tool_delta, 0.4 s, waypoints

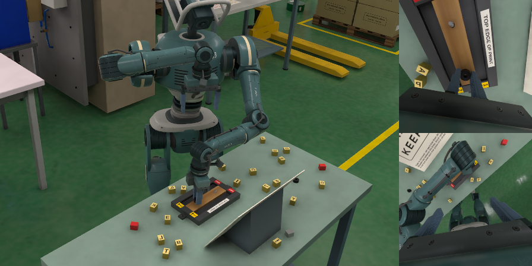R 44 794 1478, 0 100 0, -96 0 -27, 110. L 54 1117 1365, -1 100 0, 31 0 -95, 22. Base. Camera 1163, 3 52 85, 100 -6 0

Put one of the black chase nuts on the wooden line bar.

R500500500 L502501503500500500492 B500500500
